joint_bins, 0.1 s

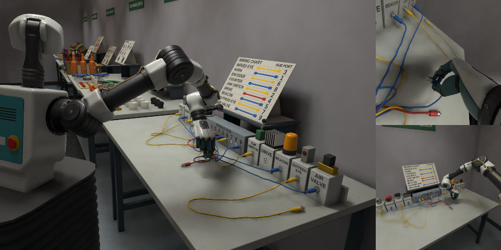R joints -26 134 84 -68 86 -37, 404 -488 76, 0 1 -100, -77 -64 0, 9, tips 16 33 125, 24 57 126, 7 57 125, -10 43 56, -22 42 51. Torso joints 193. Base. Camera -628 -784 522, 90 33 -29, 35 -93 3

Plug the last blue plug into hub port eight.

128 128 129 128 128 129 0 128 128 128 128 128 128 128 128 128 128 128 128 128 128 128 128 143 119 132
